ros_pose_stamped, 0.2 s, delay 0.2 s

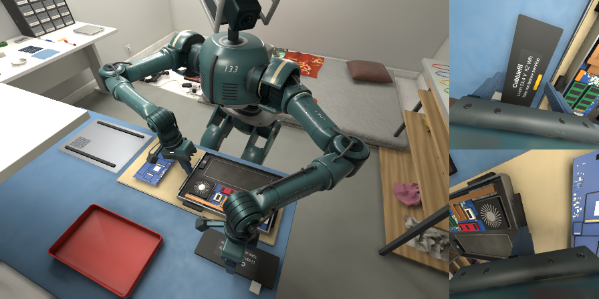R 392 86 36, -8 32 -94, 23 -92 -33, 0. L 510 370 38, 2 1 -100, -96 -29 -2, 88. Base. Camera 689 463 637, -55 -41 -73, -61 80 0
right_pose: {position: {x: 0.3923, y: 0.0862, z: 0.0359}, orientation: {x: -0.978, y: -0.122, z: 0.018, w: 0.166}}
right_gripper: {position: 0.0000}
left_pose: {position: {x: 0.5105, y: 0.3700, z: 0.0378}, orientation: {x: -0.805, y: 0.594, z: -0.005, w: 0.009}}
left_gripper: {position: 0.0884}
base: {forward: 0.0000, left: 0.0000, turn_left: 0.000}

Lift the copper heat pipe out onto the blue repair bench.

right_pose: {position: {x: 0.3900, y: 0.0927, z: 0.0348}, orientation: {x: -0.977, y: -0.123, z: 0.019, w: 0.174}}
right_gripper: {position: 0.0003}
left_pose: {position: {x: 0.4903, y: 0.3504, z: 0.0636}, orientation: {x: -0.910, y: 0.414, z: -0.003, w: 0.007}}
left_gripper: {position: 0.0386}
